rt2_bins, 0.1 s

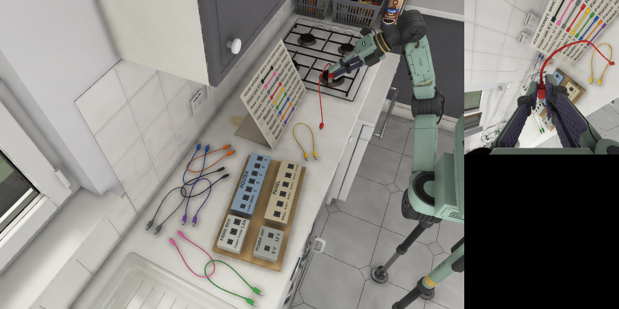R 611 -219 445, 73 16 -66, -56 -40 -72, 12. Base. Camera 587 753 1197, 25 -56 -79, -94 -33 -6

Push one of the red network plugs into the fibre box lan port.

0 140 147 134 121 121 134 255 128 128 128
